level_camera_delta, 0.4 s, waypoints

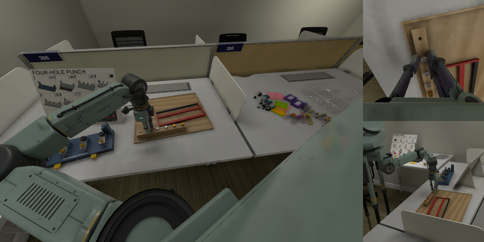R -170 483 386, 0 100 0, -5 0 100, 24. Base. Head -32 48. Camera 543, 0 74 67, 100 0 0

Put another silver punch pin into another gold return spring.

R499505500501500500500 B500500500
